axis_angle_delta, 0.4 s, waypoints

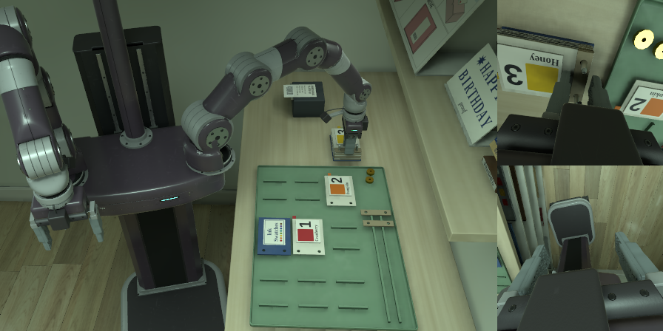R 326 -123 309, 0 0 -100, 0 -100 0, 94. L -98 640 52, 0 0 -100, 98 -21 0, 28. Base. Camera 1040 132 1122, -72 12 -69, 18 98 -3

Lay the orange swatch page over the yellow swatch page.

right position: 0.0 0.0 0.0; rotation: 0.12 0.99 0.00 0.1
left position: 1.3 -0.6 3.6; rotation: 0.00 0.00 1.00 8.0
base: 0.0 0.0 0.0
